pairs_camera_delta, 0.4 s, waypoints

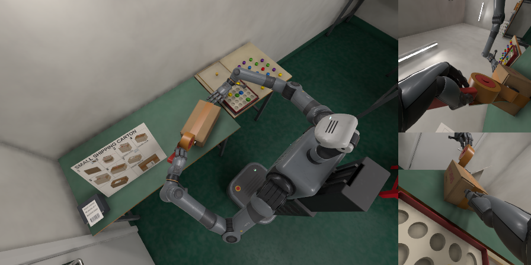R 152 -233 1337, -20 55 81, -77 42 -48, 28, tips 58 103 74, 33 144 96, 6 152 102, -22 144 97. L -101 110 989, -13 -52 84, -47 78 41, 16, tips 19 -29 124, 25 -63 123, 6 -59 122, -13 -55 117. Base. Camera 1968, -2 -40 -92

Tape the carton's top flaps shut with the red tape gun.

R: position x=-2 y=+3 z=-3 rotation rx=+0.3 ry=-0.2 rz=-0.4 grip=+3 thumb thumb_x=-1 thumb_y=+1 thumb_z=+0 index index_x=+0 index_y=+4 index_z=-5 middle middle_x=+0 middle_y=+1 middle_z=+0 ring ring_x=+0 ring_y=+0 ring_z=+0 | L: position x=+5 y=-10 z=-3 rotation rx=-2.6 ry=-0.9 rz=+0.5 grip=-15 thumb thumb_x=+1 thumb_y=-36 thumb_z=-15 index index_x=-2 index_y=+17 index_z=-7 middle middle_x=+0 middle_y=+9 middle_z=-5 ring ring_x=+1 ring_y=+11 ring_z=-6 | base forward=+0 left=+0 turn_left=+0.0
